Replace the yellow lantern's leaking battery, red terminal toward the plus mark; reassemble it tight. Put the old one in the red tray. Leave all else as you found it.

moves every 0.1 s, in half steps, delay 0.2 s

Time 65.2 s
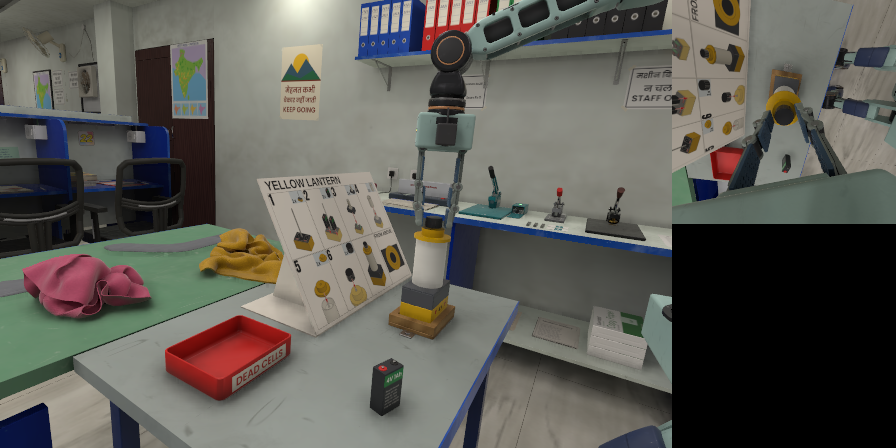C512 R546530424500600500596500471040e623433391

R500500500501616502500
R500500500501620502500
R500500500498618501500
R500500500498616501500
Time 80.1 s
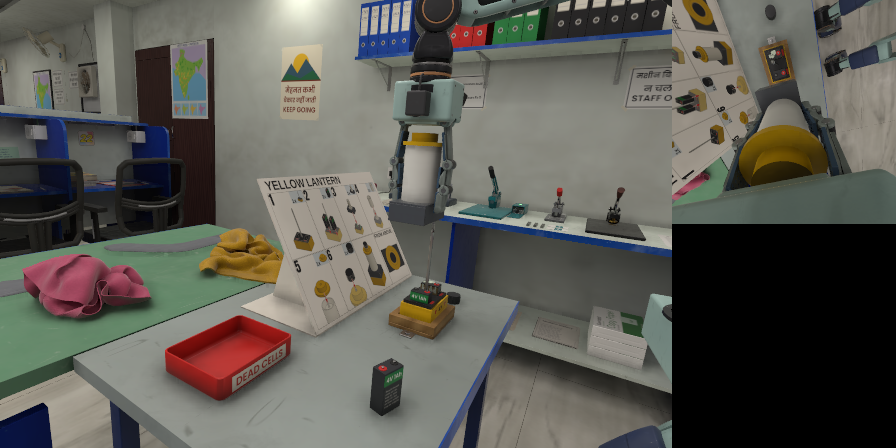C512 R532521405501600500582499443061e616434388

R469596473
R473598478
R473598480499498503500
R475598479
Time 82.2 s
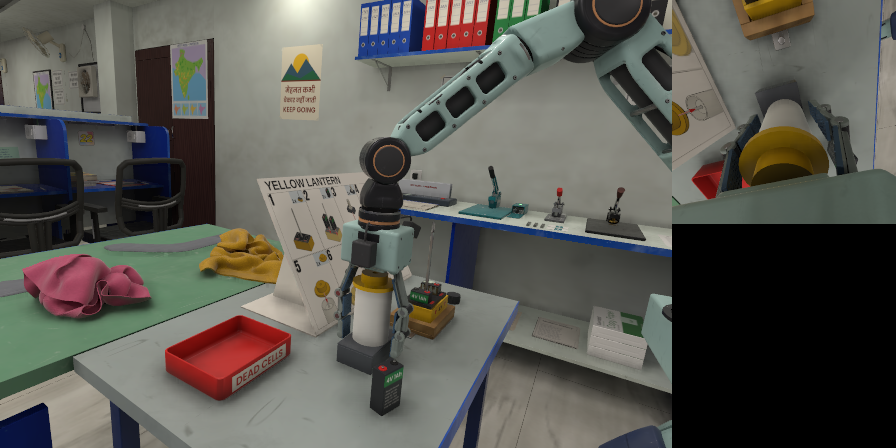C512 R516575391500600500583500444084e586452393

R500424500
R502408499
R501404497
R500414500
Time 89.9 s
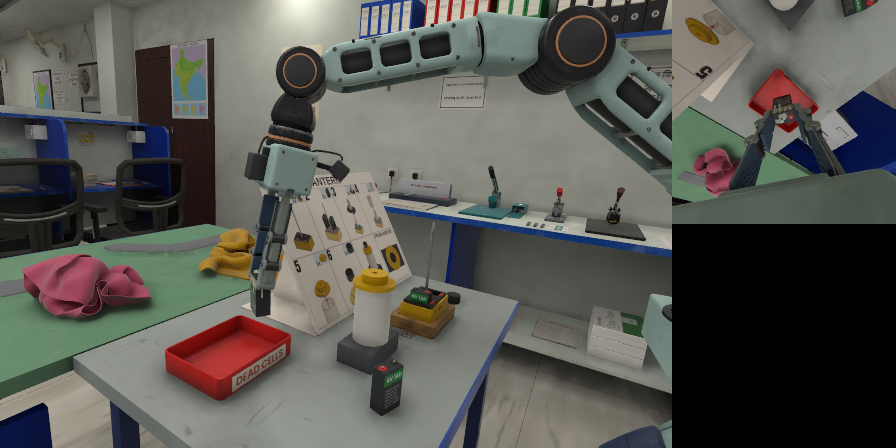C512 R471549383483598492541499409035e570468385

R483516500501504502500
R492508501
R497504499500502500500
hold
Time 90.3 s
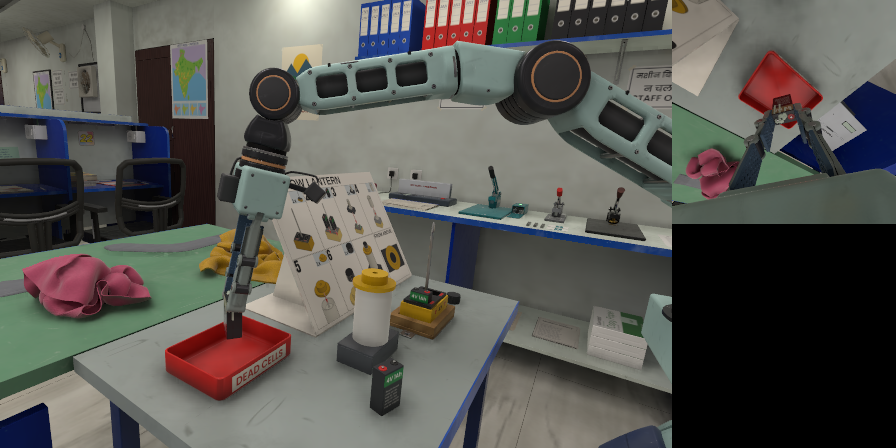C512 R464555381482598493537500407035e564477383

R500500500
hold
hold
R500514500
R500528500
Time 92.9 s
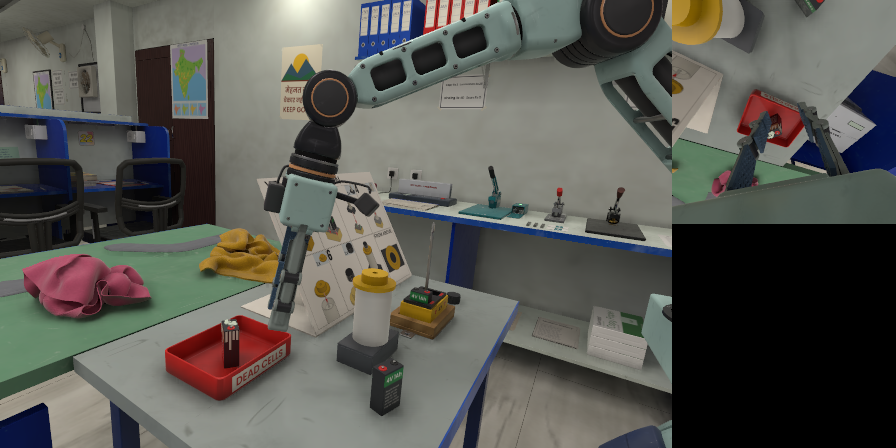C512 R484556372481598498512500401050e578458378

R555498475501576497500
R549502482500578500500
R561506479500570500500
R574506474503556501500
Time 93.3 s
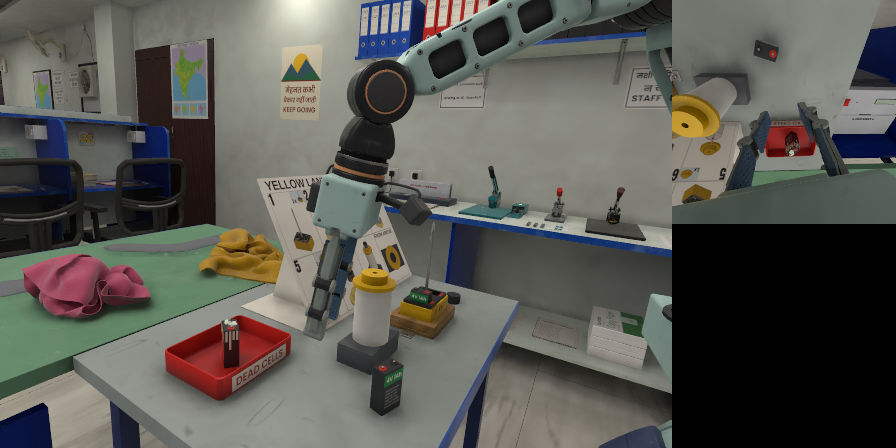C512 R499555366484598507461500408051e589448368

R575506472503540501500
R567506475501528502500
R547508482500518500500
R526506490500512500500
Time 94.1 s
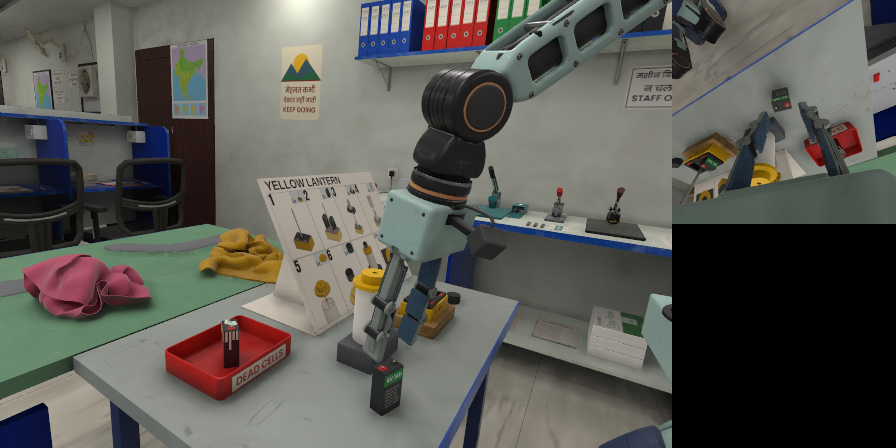C512 R519557358486598515425499434053e602441359

hold
hold
R501510502500502500500
R501522504
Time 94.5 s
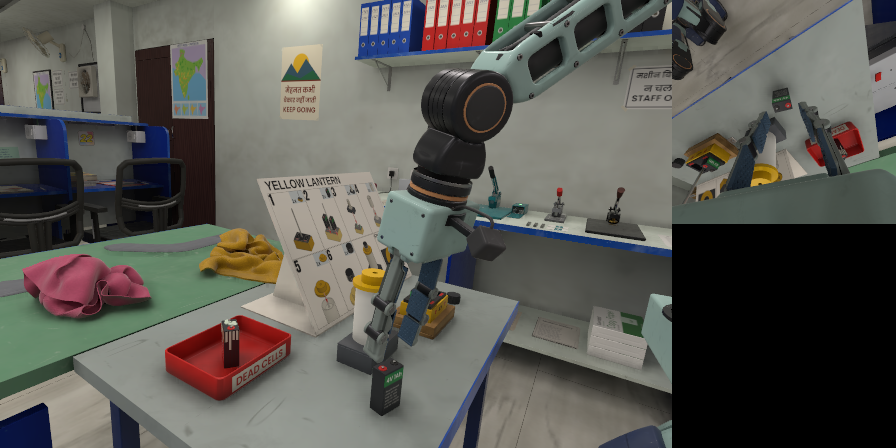C512 R519557358487598515424500435053e602441358

R500534504500502500500
R499540503
R500534500
R502524499
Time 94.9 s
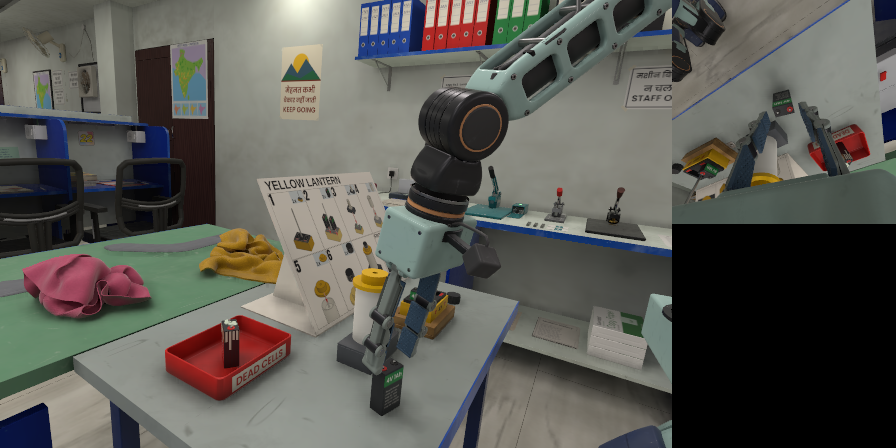C512 R519564359487598515423500436053e599443357

R500512500
R500504500
hold
R500500500500500500460
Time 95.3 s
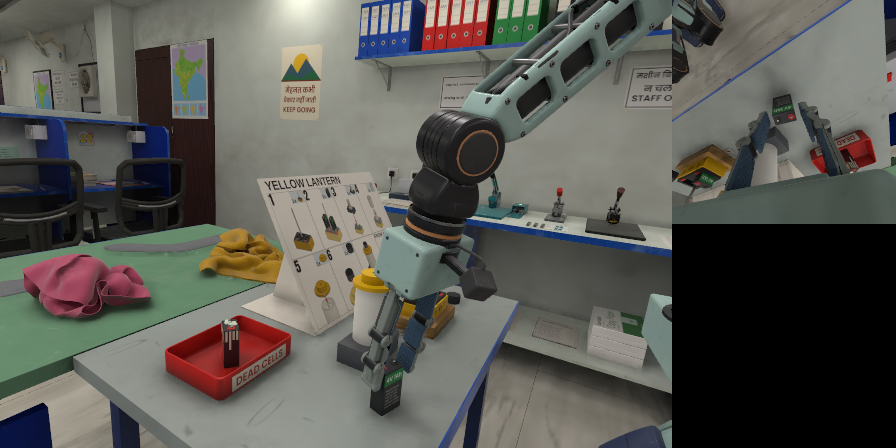C512 R520567359487598515423500436053e597444357

R500500500500500500460
R500500500500500500460
R500500500500500500460
R500500500500500500464
hold
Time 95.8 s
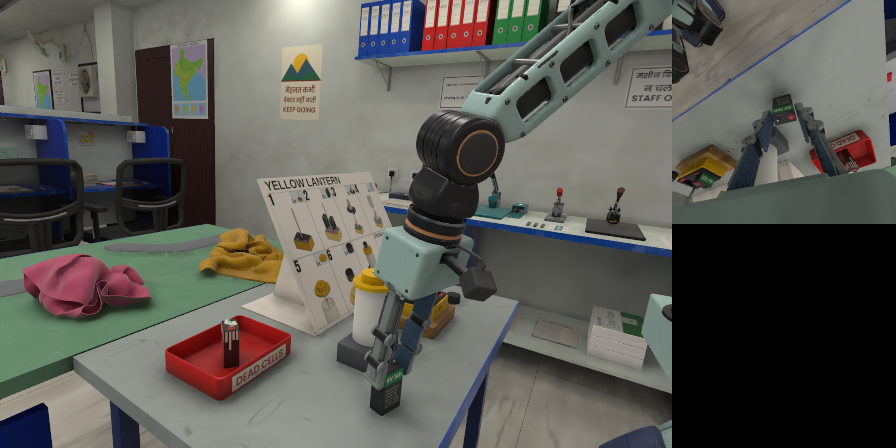C512 R520567359487598515423500436036e597444357

hold
hold
R500488500
R501474502499496498500
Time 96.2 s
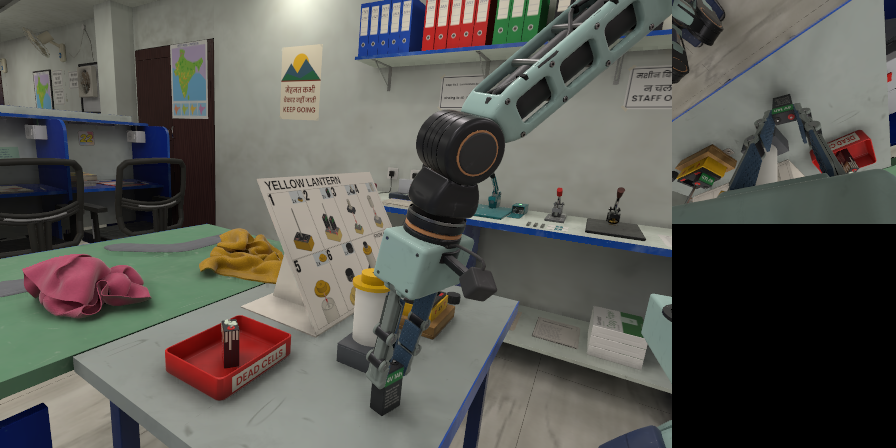C512 R520567359487598515423500436035e597444357

R504460511499482496500
R510450522499468496500
R527442543498460494500
R544440560498456494500
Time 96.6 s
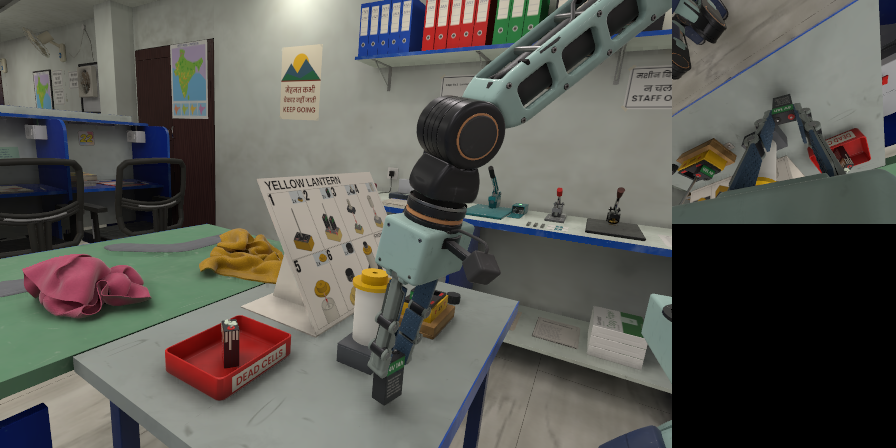C512 R520562360487598514427500432035e600442359

R557446572498454494500
R564454574500454494500
R566462578500456494500
R568470577498456494500
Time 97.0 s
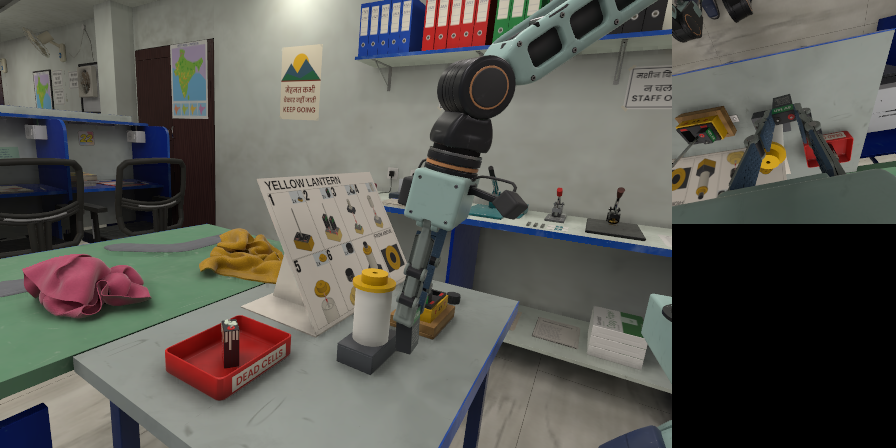C512 R529550372487599508453501412035e613435370

R569476581499452496500
R568480583499450498500
R567484588499448498500
R566490589499446498500
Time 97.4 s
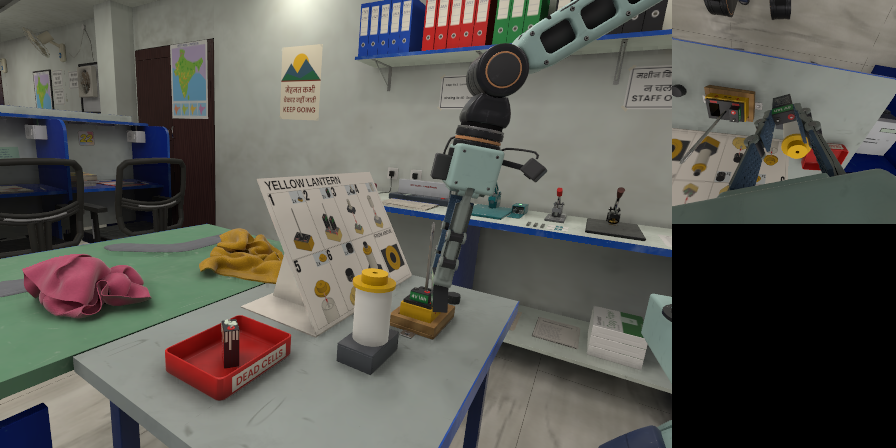C512 R543543389487599502486500401035e628431377

R559496593499442498500
R547500596498438501500
R523508596499434503500
R500518592500432504500
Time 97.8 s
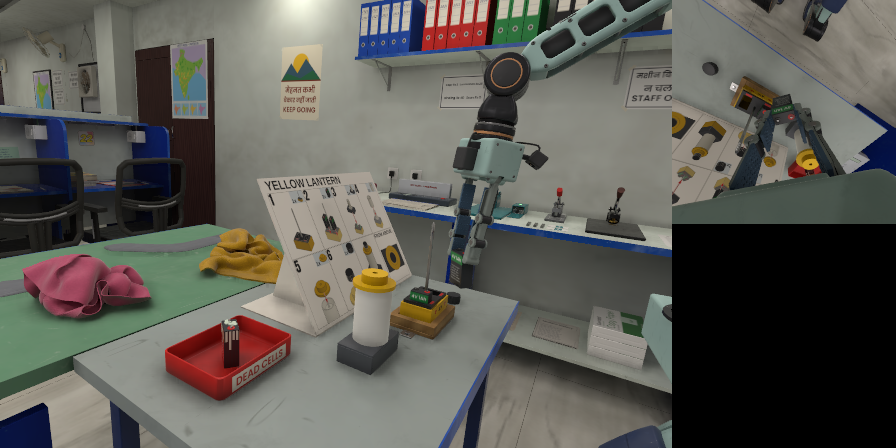C512 R557540409487599495527498404035e636430379

R469524570500438504500
R449526545500448504500e415524530
R457524521500464504500
R474522505500476506500
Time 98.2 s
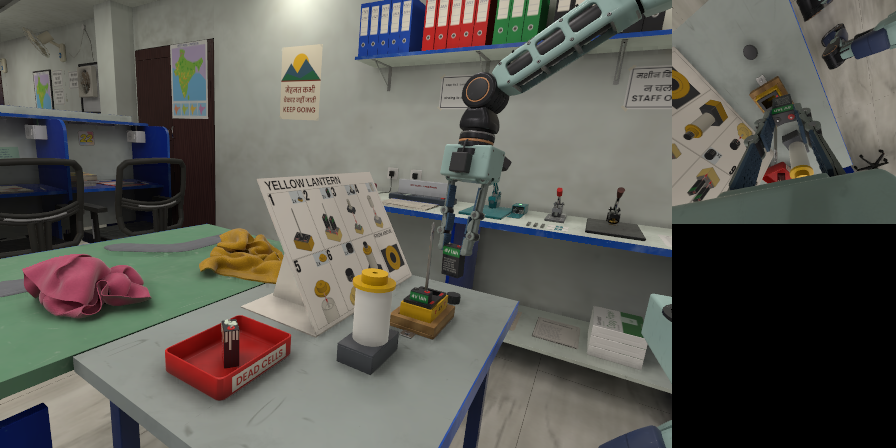C512 R557544428489598486569498428035e623432386

R490520502
R497520499501498502500
R499516498
R500508500
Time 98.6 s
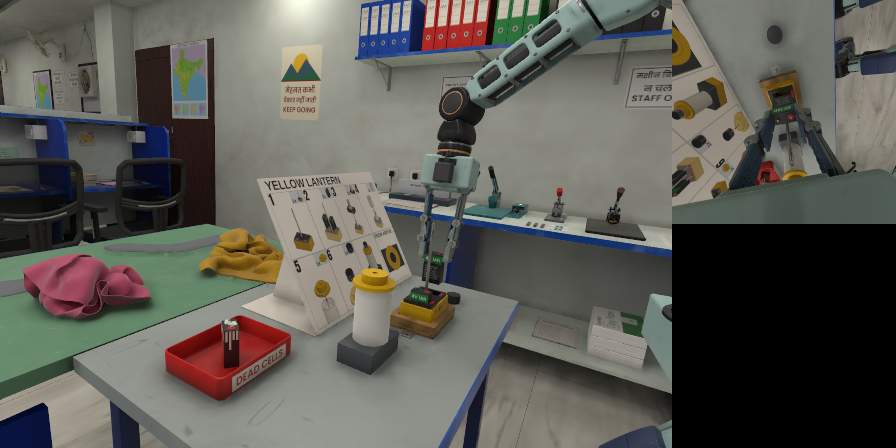C512 R551549431488598484582500442035e613436389

R500502500
hold
hold
R503506501
R503512501
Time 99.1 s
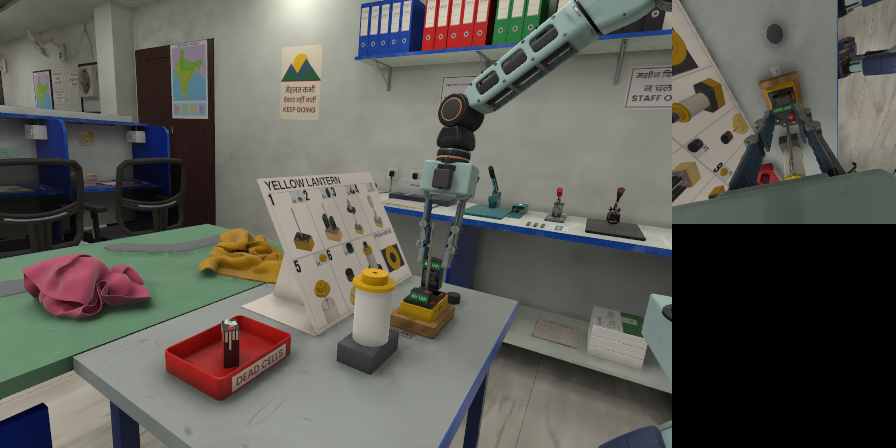C512 R551551431488598484582500442035e612436390

R500514500
R497512497
R497512499
R500512500
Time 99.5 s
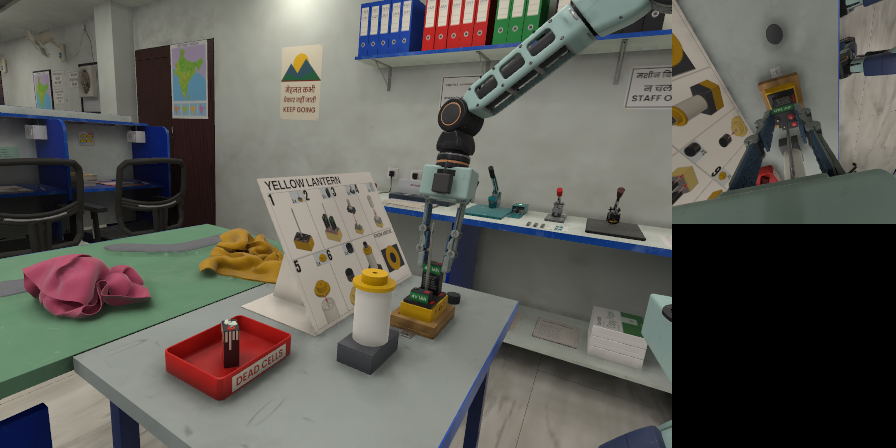C512 R551554431489598484582500442035e611437390

hold
hold
hold
R500510500
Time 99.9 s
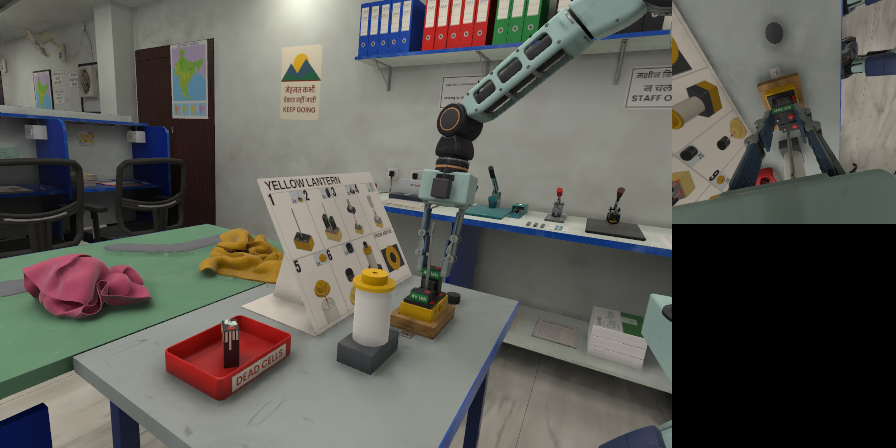C512 R551556430488598484582500442035e610437391

R500522500
R500532500
R500534500
R500528500
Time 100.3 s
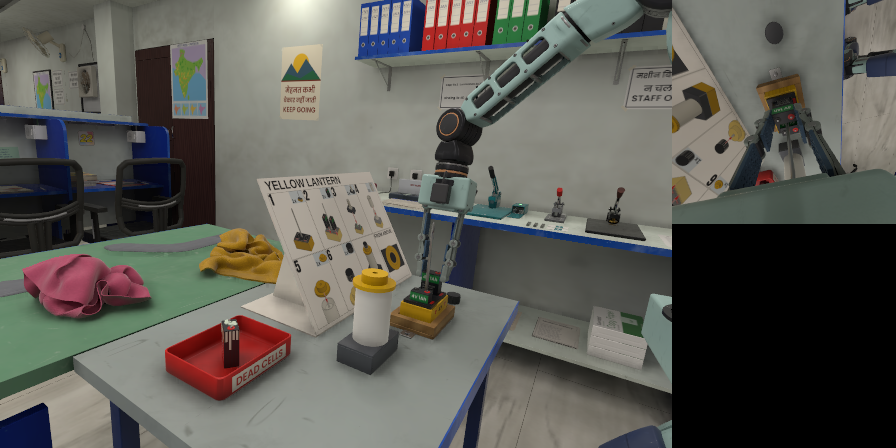C512 R551559430489598484582500442035e609438391

R500520500
R500510500
hold
hold
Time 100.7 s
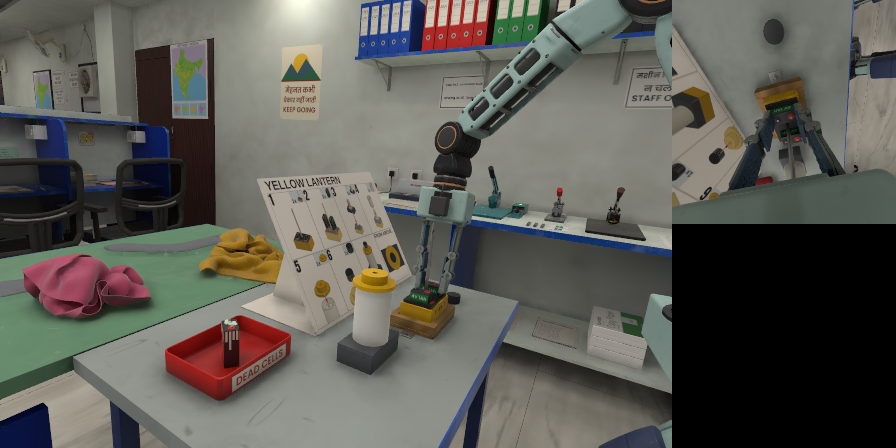C512 R551564430489598484582500442035e606439393

R500506500500500500513
hold
hold
hold
hold
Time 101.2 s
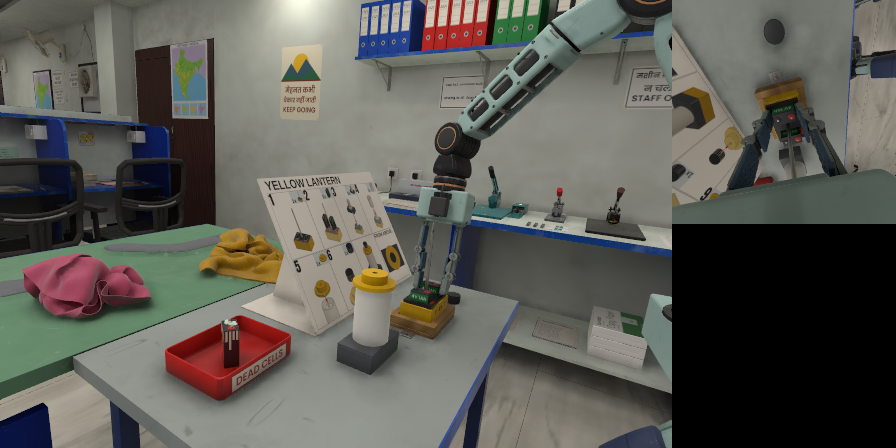C512 R551565431488598483582500442047e606440394

hold
R502492499
R502476499
R499452498505500496513
R496432495511498494500
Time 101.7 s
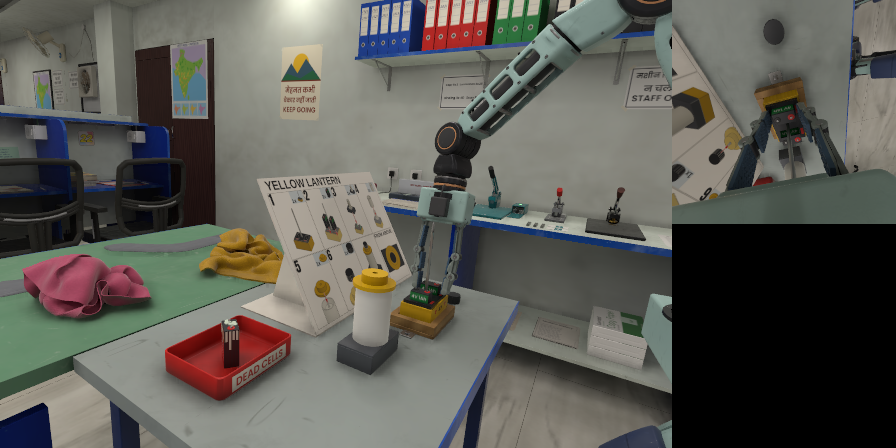C512 R551563430489598483582500442048e607439393

R487422483512498491522
R475416469512500491500
R460426451512500491508
R446440437510500492500
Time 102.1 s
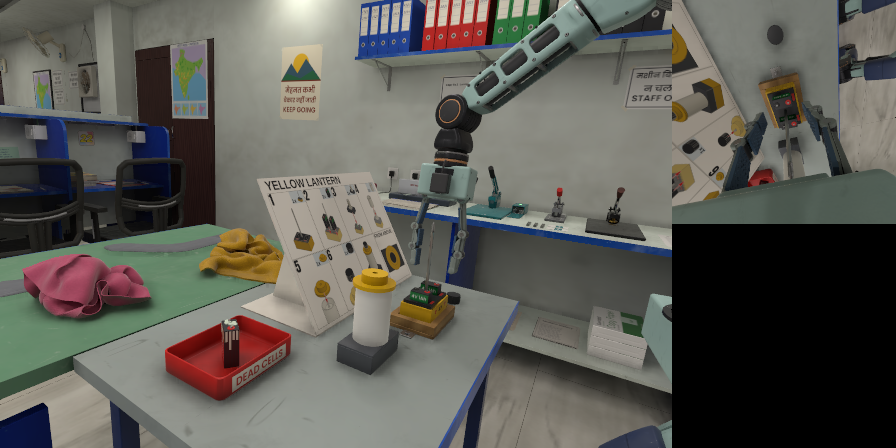C512 R550550429492599489582500443071e613436387

R437462430506500493505
R431478424505500496500e466510472
R430492422
R429502420502498499500
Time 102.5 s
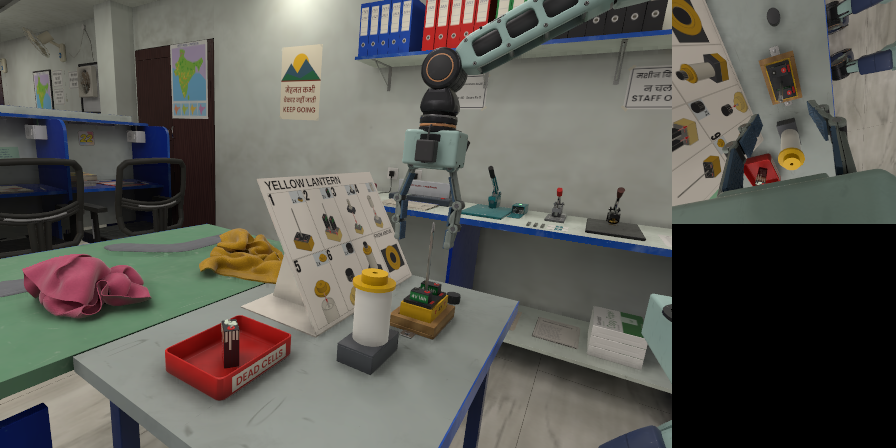C512 R539537416498600497582500443082e613435381

R435508429502500499504
R442512436502500499500
R455510449
R471506468
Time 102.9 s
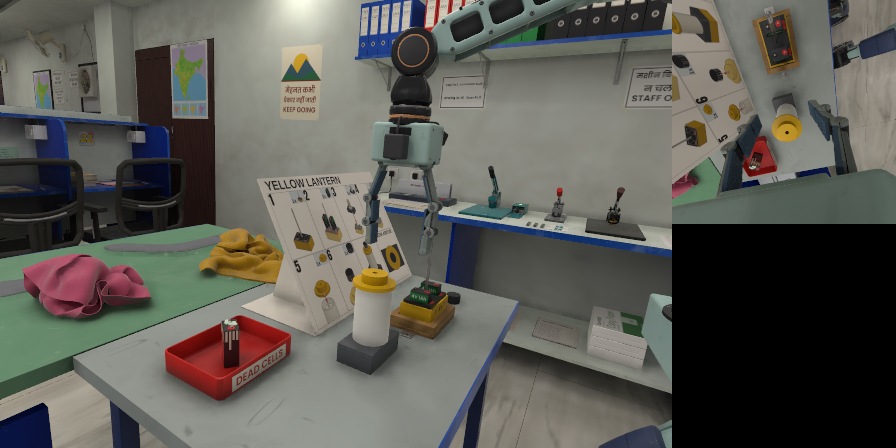C512 R524537399500600500582500443086e604438376

R484504480
R492504490
R494502496500500500500
R497500499
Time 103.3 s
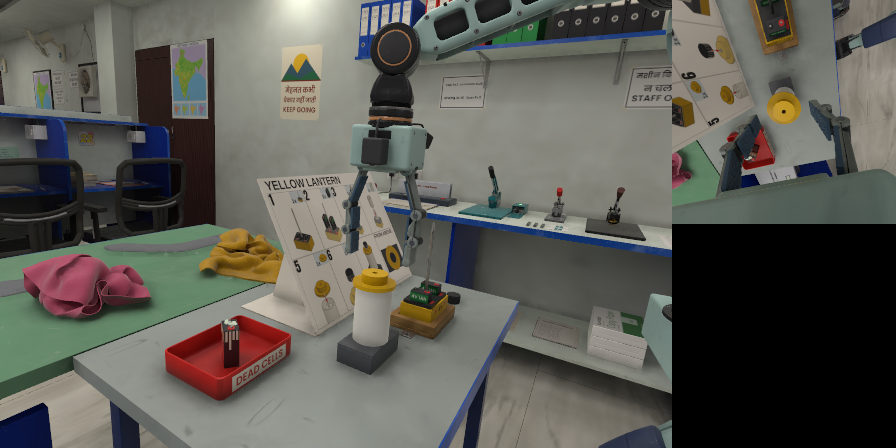C512 R517539391500600500582500443086e599441373

hold
hold
R500516500
R498536501
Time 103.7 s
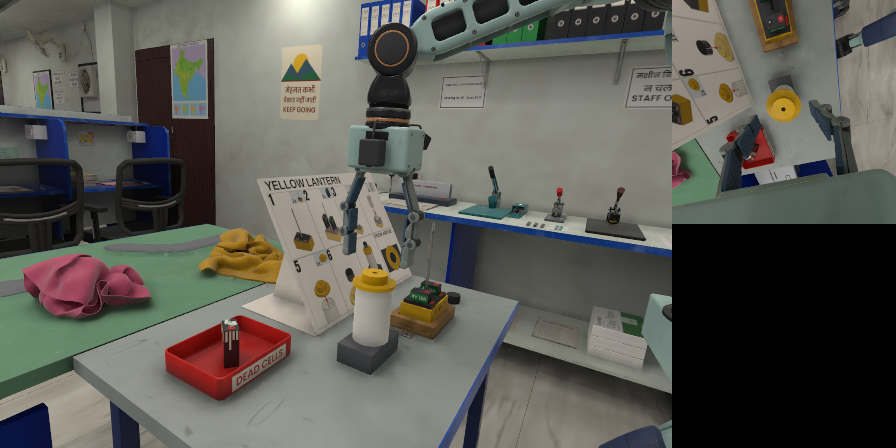C512 R516539391500600500582500443086e598442373

R498560501
R499576503
R500588500
R500588500e467524493
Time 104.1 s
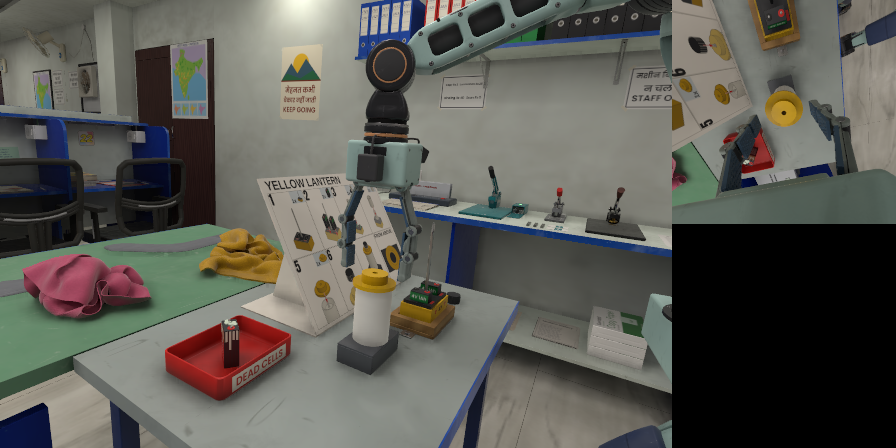C512 R516546391500600500582500443086e596443373

R500582500
R499576498
R500556500
R500538500
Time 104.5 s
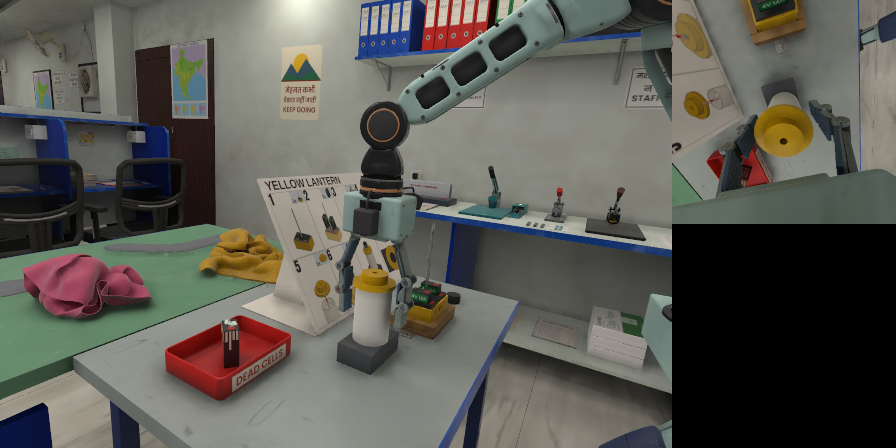C512 R516565391501600500582500443086e588449373

R500518500
R500506500
hold
R500500500500500500460
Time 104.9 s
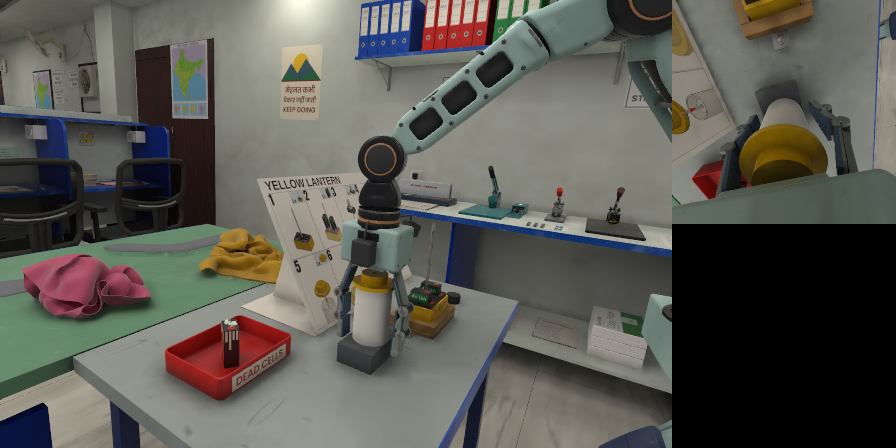C512 R516575391500600500582500443086e584452373

R500500500500500500460
R500500500500500500460
R500498500500500500460
R500498500500500500460
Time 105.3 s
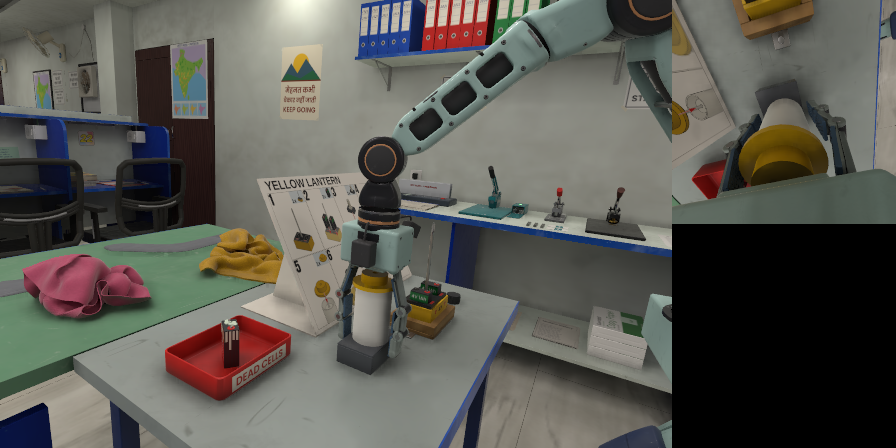C512 R516575391500600500582500443074e584452373

R500500500500500500490
R500500500500500500490
R500500500500500500490
hold
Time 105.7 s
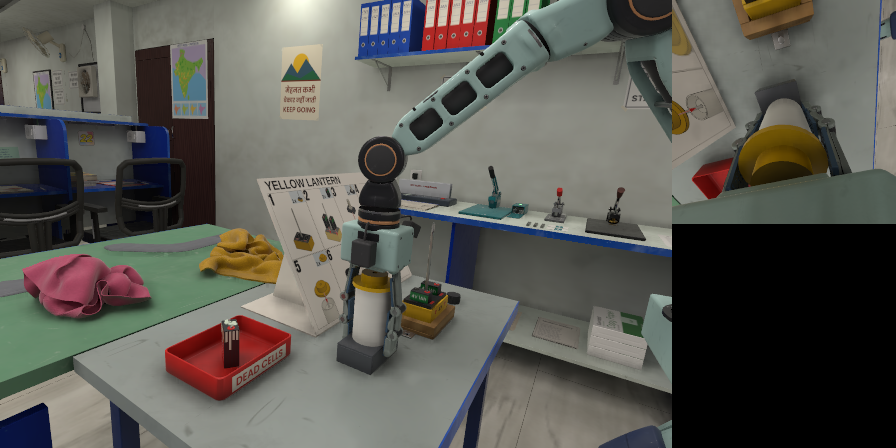C512 R516575391500600500582500443061e584452373

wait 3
R500484500
R503466501
R509444507
R515428511
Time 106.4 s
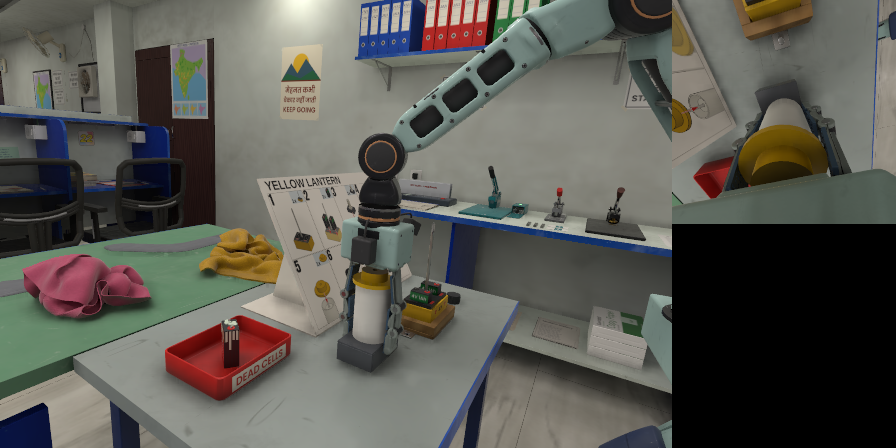C512 R516572391500600500582500443061e585451373

R520412514
R523404515
R523400517
R525398521
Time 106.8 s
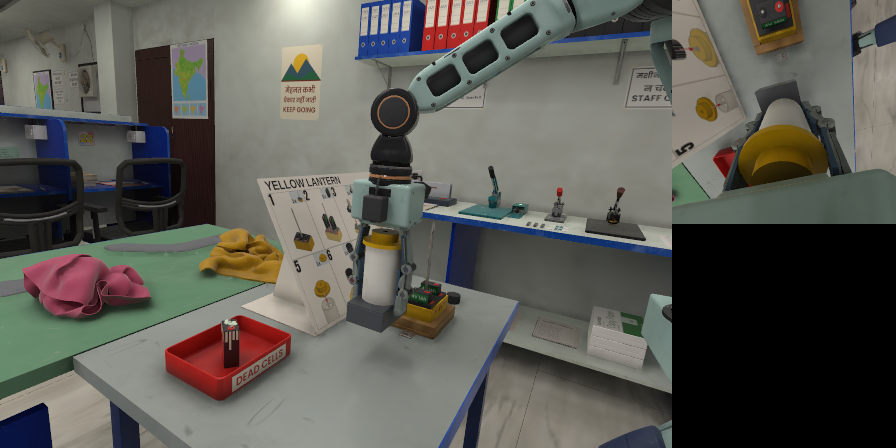C512 R519556393500600500582500443061e593445374

R528402524e548476501
R531404527
R536410533499502498500
R540418545
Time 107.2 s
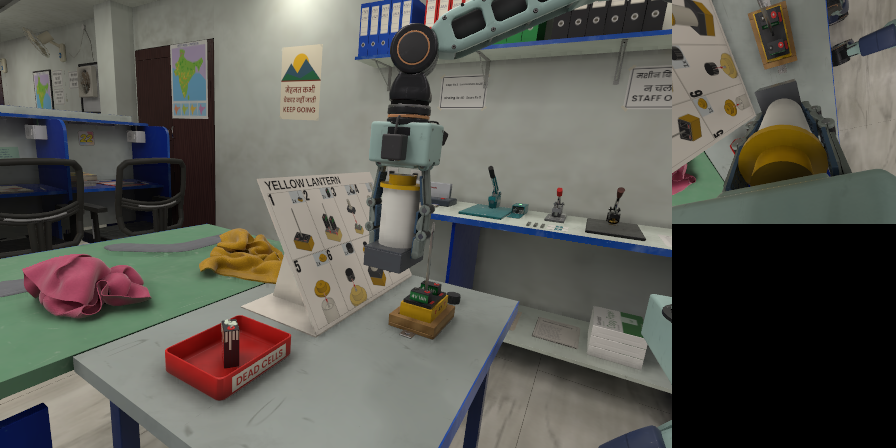C512 R525534398500600500582500443061e605438375

R550436558
R557458571
R559488576
R554510574
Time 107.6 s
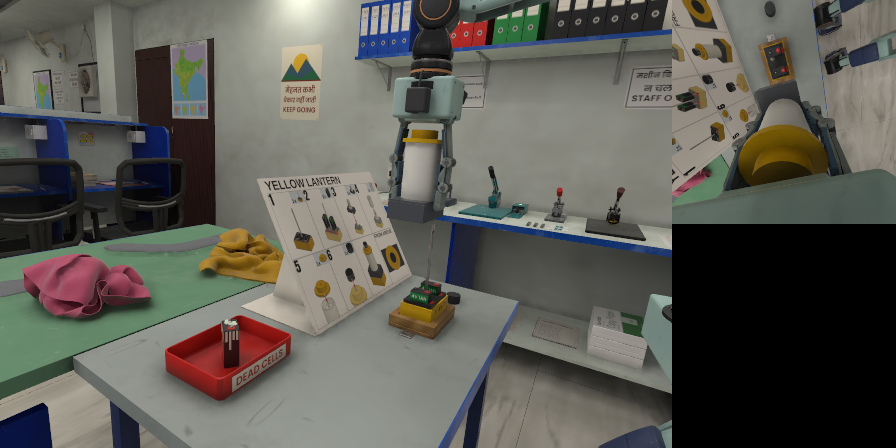C512 R535518409500600500582500443061e615434378

R542522561
R526524540
R512530519
R505536507
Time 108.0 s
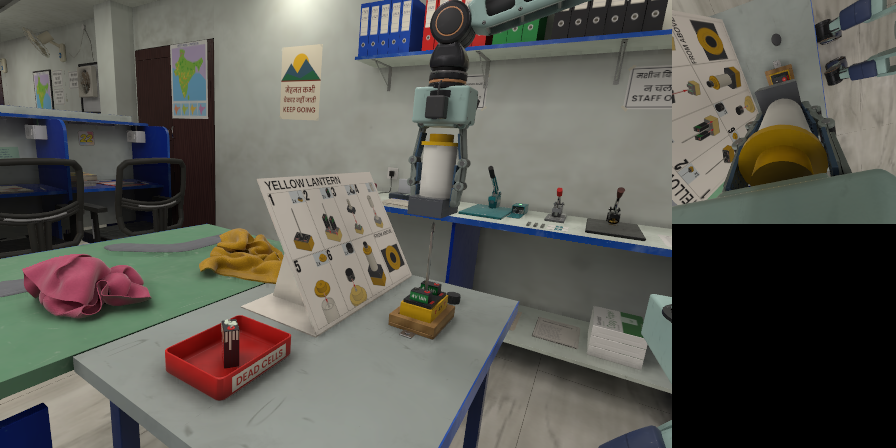C512 R545520423500600499582500443061e620433381

R500532500
R500522500
R500512500
R500508500
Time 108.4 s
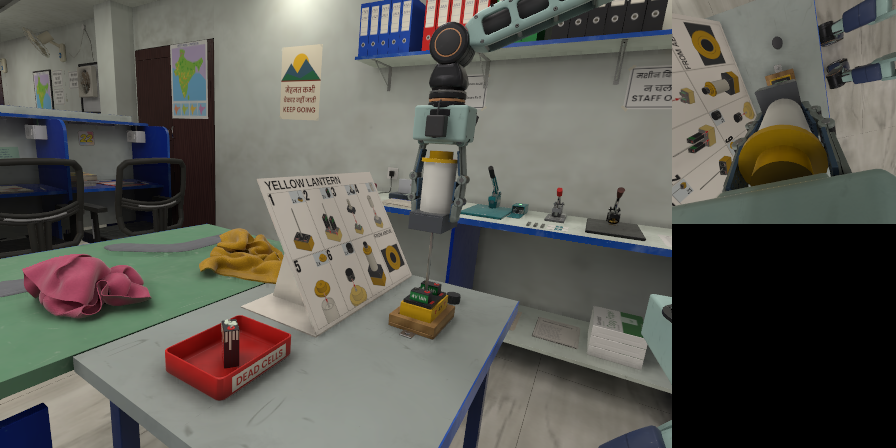C512 R546527425500600500582499443061e619433382

hold
hold
hold
R503506501
R504514505
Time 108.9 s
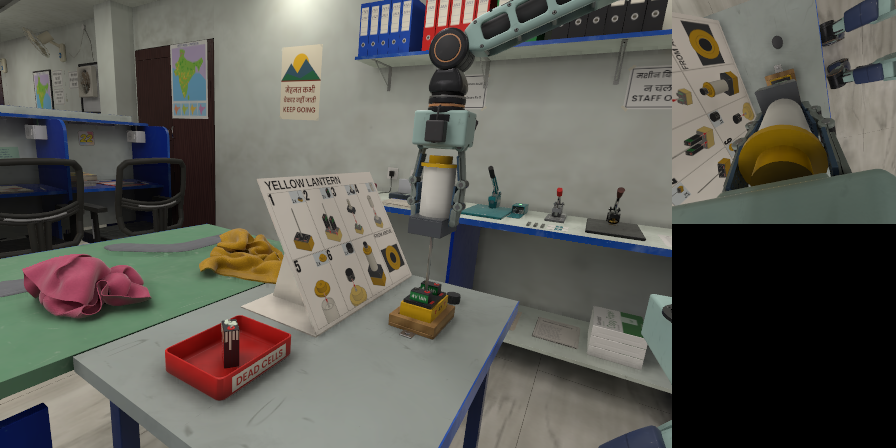C512 R546529425500600500582500443061e619433382

R504518505
R501516502
R502512499
hold
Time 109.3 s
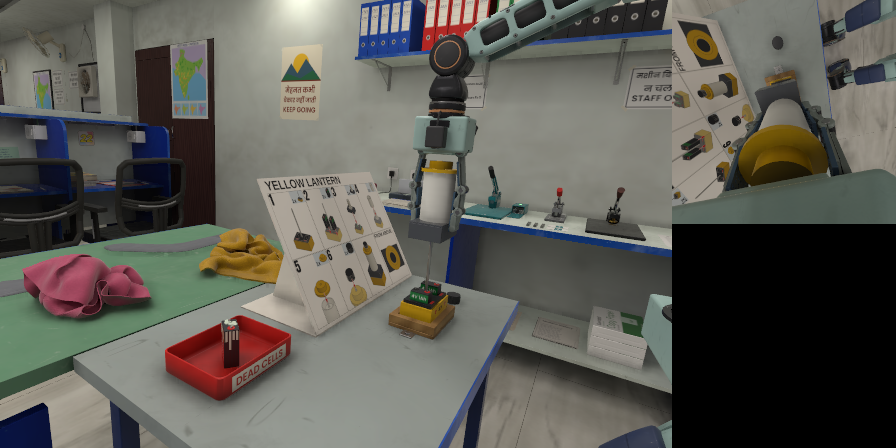C512 R547531425500600500582500443061e618433382

hold
R500504500
R500496500
R502490499
R502484499
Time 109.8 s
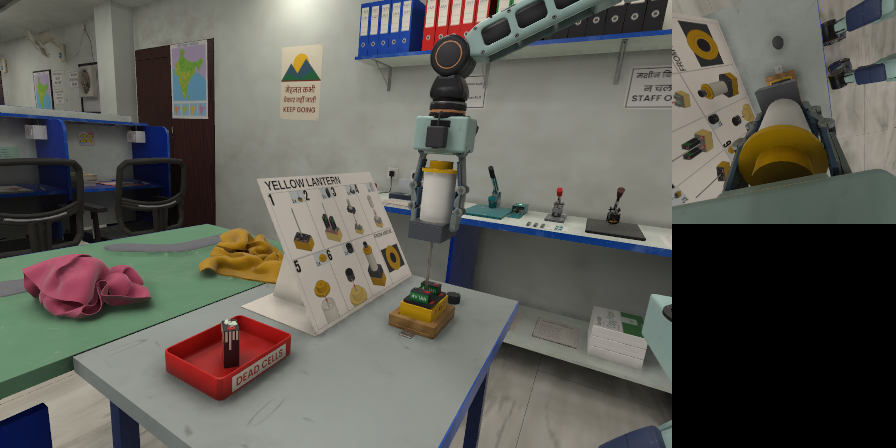C512 R547531425500600500582500443061e618433382

R500488500
hold
hold
R500498500
